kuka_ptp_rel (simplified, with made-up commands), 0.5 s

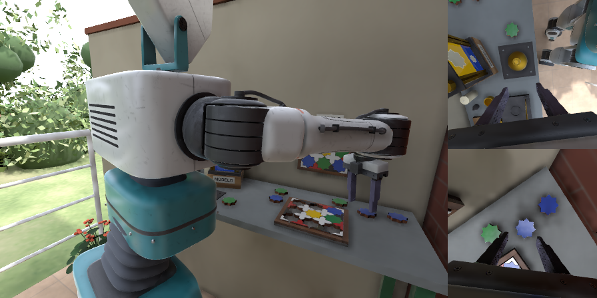R joints 87 27 -92 48 -96 80 -132, 655 -289 47, 13 -6 -99, -44 -90 0, 71. L joints 101 71 -77 135 109 -103 -5, 298 267 190, 0 0 -100, -95 -30 0, 70. Torso joints 380. Base. Camera -179 -454 390, 67 71 -22, 73 -69 2

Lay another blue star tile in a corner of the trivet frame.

R: PTP_REL {A1 -0.84, A2 -2.59, A3 -0.05, A4 -7.23, A5 -0.77, A6 -2.76, A7 -4.61}
